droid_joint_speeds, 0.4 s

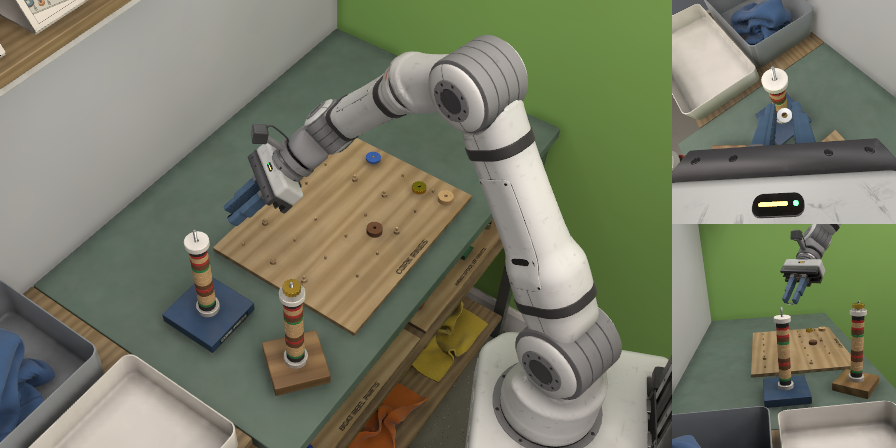R joints 36 28 112 75 46 54, 603 -205 1050, 66 38 -64, 51 -86 1, 18. Torso joints 546. Base. Camera 242 740 2175, 13 -64 -76, -98 -20 0

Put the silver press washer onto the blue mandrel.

[-0.24, 0.05, -0.22, -0.10, -0.03, 0.27, 1.00, 0.000, 0.000, 0.000, 0.000]
